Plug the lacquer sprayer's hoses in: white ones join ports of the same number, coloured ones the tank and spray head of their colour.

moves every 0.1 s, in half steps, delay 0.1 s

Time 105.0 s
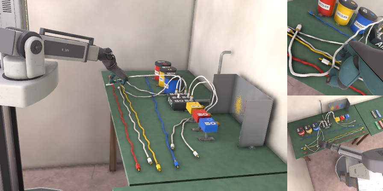C522 R470670700481596523597514522010t518527604i518568605m506536586r491532578l482532570e441612658

Rt501514495i502486494m500498496l502499496
Rt502513495i503487493m500498496r500499496
Rt501507498i501494498m500498496r500499496l502500496
Rt500502501i500499501m500498496r500499496l501500496
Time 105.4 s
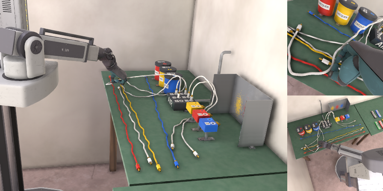C522 R470670700481596523597514522000t519541599i520554599m506533582r492530574l483531566e441612658

Rt499499502i499501503m500499496r500499496l501499496
Rt499492504i498508505m500503505r500501503l499501506
Rt499489504i497513505m500504507
Rt499489502i497515504m500503505r500502504l499502507
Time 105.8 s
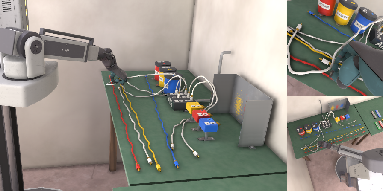C522 R470670700481596523597514522000t518535603i518562604m507535584r492531575l482531567e441612658

Ri499508501m500501503r500501503l500501502
Ri500501500l500501502
Rt500499500i500497499
hold
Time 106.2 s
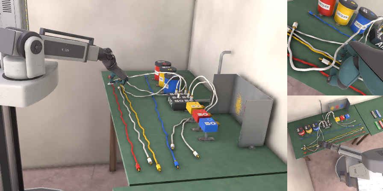C522 R470670700481596523597514522008t517528604i517568605m507536586r492532578l482533570e441612658

hold
R508514515t500501500i500498500
R514530530i500499500
R513542527t501506498i501493497m500500498r500499498l501499499
R508542515t500501500i500498500m500501500r500500499l501500500
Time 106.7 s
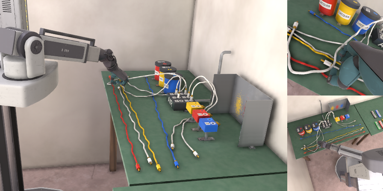C522 R471675704481596523597514522007t517529604i518566605m507536586r492532578l482533571e443617663

R504532504t500501500i500498500
R503522499t501509497i502491496m500499498r500499497l501500499
R501512498t502517492i504484490m500498496r500499496l501499496
Rt502515493i503486492m500498496r500499496
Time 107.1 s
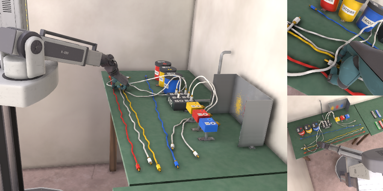C522 R472681706481596523597514522000t518534602i519559603m507536585r492531577l482532569e443622664

Rt501510496i502492497m500498496r500499496l502499496
Rt500505498i500497500m500498496r500499496l502500496
Rt499501500i499501502m500499496r500499496l501500496
Rm500499496r500499496l501500497
